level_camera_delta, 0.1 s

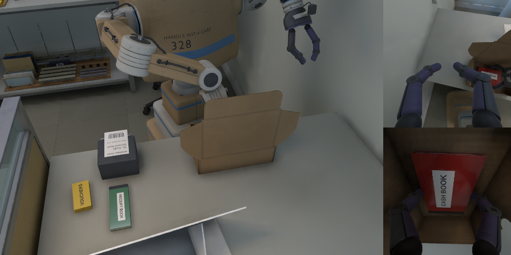R 111 812 789, 25 97 5, -20 1 98, 94, tips 0 -55 146, 0 55 147. L 343 529 889, 29 76 -58, -90 0 -44, 24, tips 0 21 146, 0 -20 147. Base. Camera 832, -1 67 74, 100 2 0

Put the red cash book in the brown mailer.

R499499499500500500485t500517500i500474499 L498499500500500500499t500500500i500500500 B500500500
